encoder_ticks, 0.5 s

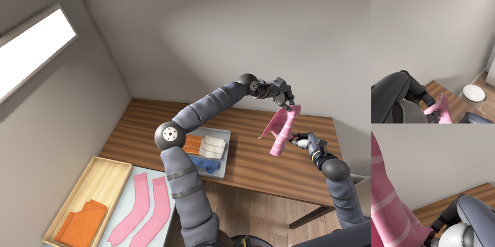R joints 28 11 -26 125 7 -84 87, 561 -44 247, 43 70 -57, 85 -52 1, 0, tips 15 41 124, 16 53 125, 6 44 68, -10 41 58, -21 40 54. L joints 119 32 -108 81 141 -42 15, 586 -1 410, -26 -56 -78, -85 52 -9, 0, tips 13 -44 122, 17 -53 124, 6 -45 63, -10 -43 56, -22 -42 51. Torso joints 670. Base. Camera 54 213 972, 58 24 -78, 21 -97 -14
2370,2173,1749,3475,2123,1093,3033,0,15,41,124,16,53,125,6,44,68,-10,41,58,-21,40,54,3401,2410,821,2975,3654,1565,2219,0,13,-44,122,17,-53,124,6,-45,63,-10,-43,56,-22,-42,51,670,0,0,2048

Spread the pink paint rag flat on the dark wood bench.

2370,2173,1749,3474,2123,1093,3033,3,15,34,124,16,59,126,6,44,74,-10,40,66,-21,40,58,3401,2410,822,2975,3654,1565,2219,0,19,-67,111,21,-30,111,6,-45,63,-11,-43,56,-22,-42,51,670,0,0,2048
